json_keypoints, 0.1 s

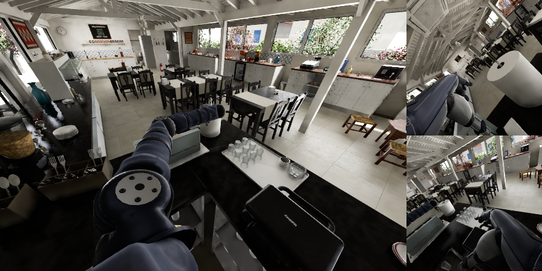R 402 -57 459, -24 79 -56, 95 30 1, 96, tips 15 -12 123, 21 106 124, 4 106 125, -13 107 122, -28 104 102. L 568 738 268, -2 51 -86, -32 -82 -48, 71, tips 15 12 123, 15 -104 124, 7 -43 74, -10 -40 66, -22 -39 59. Camera 99 73 690, 46 67 -58, 83 -56 0
{"right": {"points": [431.0, -152.2, 526.1, 346.3, -74.7, 458.4, 457.0, -39.9, 459.1], "thumb": [14.9, -12.0, 123.1], "index": [21.1, 105.6, 124.2], "middle": [3.9, 106.3, 125.3], "ring": [-12.5, 106.7, 121.6], "little": [-28.1, 104.3, 102.2]}, "left": {"points": [570.1, 676.9, 371.0, 553.1, 701.1, 246.1, 582.2, 775.4, 289.6], "thumb": [15.1, 12.3, 122.9], "index": [15.1, -104.0, 124.3], "middle": [6.6, -43.2, 74.5], "ring": [-10.0, -40.4, 65.8], "little": [-21.5, -39.4, 59.3]}}

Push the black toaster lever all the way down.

{"left": {"points": [568.4, 661.5, 391.5, 556.2, 682.6, 265.5, 576.7, 759.6, 309.2], "thumb": [15.1, 12.5, 123.3], "index": [15.0, -105.8, 123.6], "middle": [6.6, -43.2, 74.6], "ring": [-10.0, -40.4, 65.3], "little": [-21.4, -39.2, 59.2]}}
